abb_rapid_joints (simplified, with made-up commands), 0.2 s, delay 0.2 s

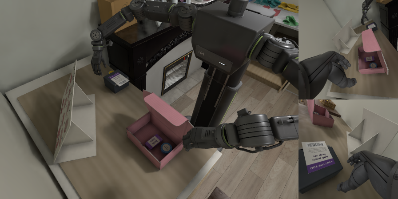R joints 65 83 -94 66 143 -55 -73, 423 -536 119, -11 14 -98, 83 56 -2, 65, tips 13 0 104, 18 78 106, 3 78 105, -11 79 102, -23 78 91. L joints 99 62 -97 99 118 -60 -28, 509 212 306, -12 -7 -99, -49 87 -1, 35, tips 12 -15 104, 17 -63 106, 3 -64 106, -11 -64 102, -23 -65 92. Torso joints 773. Base. Camera 828 316 824, -47 -49 -73, -74 68 2
T_ROB_R: MoveAbsJ [65.3,82.7,-94.1,65.6,142.6,-54.9,-73.2], v10, fine, tool0;
T_ROB_R: g_MoveTo 65.2;
T_ROB_R: Set_thumb [12.7,0.4,104.4];
T_ROB_R: Set_index [18.2,78.1,105.7];
T_ROB_R: Set_middle [3.2,78.4,105.2];
T_ROB_R: Set_ring [-11.0,78.6,102.0];
T_ROB_R: Set_little [-22.7,77.6,90.7];
T_ROB_L: MoveAbsJ [98.7,61.8,-96.7,98.6,117.9,-59.6,-28.1], v10, fine, tool0;
T_ROB_L: g_MoveTo 35.2;
T_ROB_L: Set_thumb [12.1,-15.5,104.2];
T_ROB_L: Set_index [17.4,-62.9,105.5];
T_ROB_L: Set_middle [3.4,-63.7,105.6];
T_ROB_L: Set_ring [-10.8,-64.1,102.0];
T_ROB_L: Set_little [-23.3,-65.3,91.6];
Set_torso [773.0];
Set_base [0.0,0.0,0.0];

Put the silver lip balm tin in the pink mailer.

T_ROB_R: MoveAbsJ [54.0,84.5,-95.5,58.0,154.3,-59.3,-92.7], v300, fine, tool0;
T_ROB_R: g_MoveTo 65.4;
T_ROB_R: Set_thumb [12.7,0.2,104.4];
T_ROB_R: Set_index [18.1,78.2,105.7];
T_ROB_R: Set_middle [3.3,78.6,105.2];
T_ROB_R: Set_ring [-10.9,78.8,102.0];
T_ROB_R: Set_little [-23.2,80.0,89.6];
T_ROB_L: g_MoveTo 35.8;
T_ROB_L: Set_thumb [12.2,-15.3,104.2];
T_ROB_L: Set_middle [3.3,-63.6,105.5];
T_ROB_L: Set_ring [-10.9,-64.0,102.0];
T_ROB_L: Set_little [-23.3,-65.4,91.6];
Set_base [0.0,0.1,0.0];
